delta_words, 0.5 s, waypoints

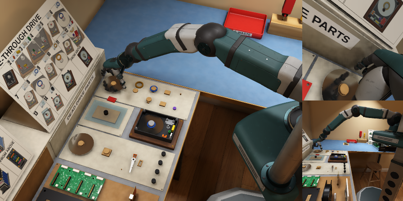R -160 1106 982, -1 100 -3, -80 1 61, 71, tips 15 -12 123, 16 105 124, 6 43 74. Base. Camera 1145, 0 79 62, 100 0 0

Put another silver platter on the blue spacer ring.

R left 2 down 26 away 3 tipaway 2 ccw 2 open 1t500500500i500500500m500500500 B500500500
